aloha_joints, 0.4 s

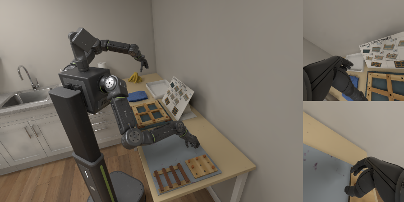R joints -40 33 37 100 19 -56 51, 239 -610 903, 1 1 -100, 42 -91 -1, 35, tips 12 15 104, 20 63 105, 6 63 105, -9 33 55, -18 33 50. L joints 122 1 -111 82 88 -69 82, 550 -91 1277, 0 0 -100, -100 0 0, 81, tips 13 10 103, 18 -89 104, 3 -90 105, -11 -90 102, -24 -88 86. Torso joints 884. Base. Camera -522 -829 1682, 73 48 -48, 50 -86 -8
[2.137, 0.017, -1.934, 1.431, 1.540, -1.200, 1.435, 1.00, 0.013, 0.010, 0.103, 0.018, -0.089, 0.104, 0.003, -0.090, 0.105, -0.011, -0.090, 0.102, -0.024, -0.088, 0.086, -0.693, 0.578, 0.654, 1.754, 0.336, -0.979, 0.898, 0.44, 0.012, 0.015, 0.104, 0.020, 0.063, 0.105, 0.006, 0.063, 0.105, -0.009, 0.033, 0.055, -0.018, 0.033, 0.050, 0.884, 0.000, 0.000, 0.000]

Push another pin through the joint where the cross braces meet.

[2.137, 0.017, -1.934, 1.431, 1.541, -1.200, 1.434, 1.00, 0.013, 0.010, 0.103, 0.018, -0.089, 0.104, 0.003, -0.090, 0.105, -0.011, -0.090, 0.102, -0.024, -0.088, 0.086, -0.560, 0.705, 0.732, 1.341, 0.364, -0.950, 0.949, 0.43, 0.012, 0.016, 0.104, 0.020, 0.063, 0.105, 0.006, 0.063, 0.105, -0.009, 0.033, 0.055, -0.017, 0.033, 0.050, 0.884, 0.000, 0.000, 0.000]
